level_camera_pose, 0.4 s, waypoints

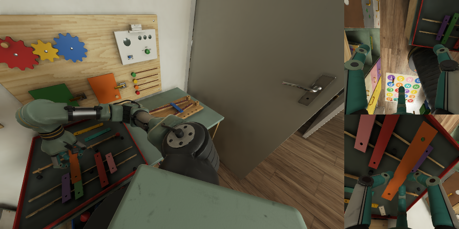R -428 467 238, -12 99 -11, -80 -16 -58, 30, tips 0 -28 147, 18 10 145, -16 11 145. L -563 303 -51, 0 100 0, 27 0 96, 142, tips 0 82 147, 71 -41 147, -71 -41 147. Base. Head -75 41. Camera 578, 0 66 75, 100 0 0
R393617309488599489420484442030t500500500i500500500m500500500 L359576237500600500527500596142t500500500i500500500m500500500 B500500500 E500500

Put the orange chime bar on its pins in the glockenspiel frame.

R421617342474593475424464446016t500513495i499494498m502491498 E501500
